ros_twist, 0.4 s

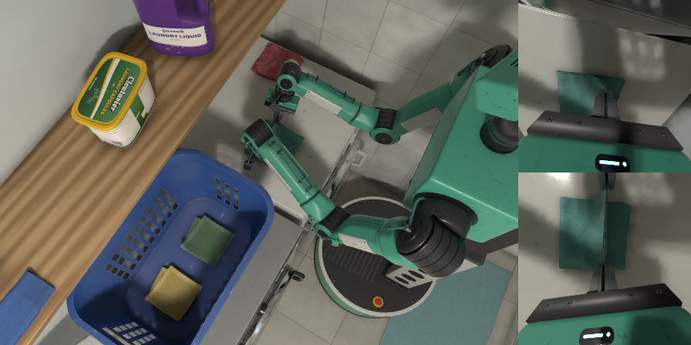R 614 -76 75, 3 30 -95, 98 20 9, 3. L 614 68 80, 11 -13 -98, 99 -1 11, 3. Base. Camera 293 577 1403, 19 -31 -93, -87 -49 -2

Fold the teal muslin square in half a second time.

right_twist: {linear: {x: 0.025, y: -0.002, z: -0.031}, angular: {x: 0.00, y: 0.10, z: -0.05}}
right_gripper: {position: 0.000}
left_twist: {linear: {x: 0.027, y: 0.000, z: -0.030}, angular: {x: 0.00, y: 0.11, z: 0.00}}
left_gripper: {position: 0.000}
cmd_vel: {linear: {x: 0.000, y: 0.000}, angular: {z: 0.000}}
